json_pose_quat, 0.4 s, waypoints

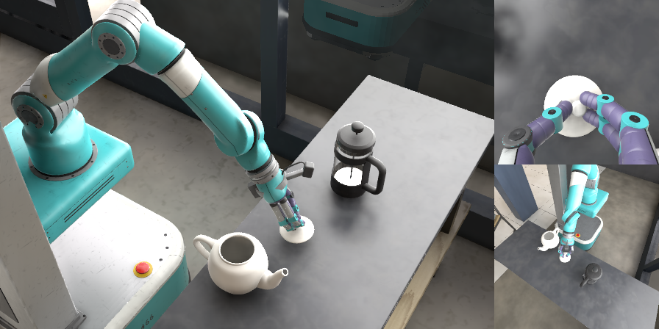R 184 -514 557, 12 -48 -87, -86 -49 15, 7, tips 0 -11 122, 10 10 123, -10 12 123. Camera -515 -892 1519, 57 40 -71, 56 -83 -2
{"arm": {"position": [0.184, -0.514, 0.557], "rotation": [0.189, 0.844, -0.470, 0.176], "gripper": 0.007, "thumb": [0.000, -0.011, 0.122], "index": [0.010, 0.010, 0.123], "middle": [-0.010, 0.012, 0.123]}}

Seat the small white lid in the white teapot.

{"arm": {"position": [0.128, -0.523, 0.652], "rotation": [0.200, 0.815, -0.518, 0.166], "gripper": 0.000, "thumb": [0.000, -0.002, 0.118], "index": [0.010, 0.005, 0.121], "middle": [-0.010, 0.004, 0.120]}}
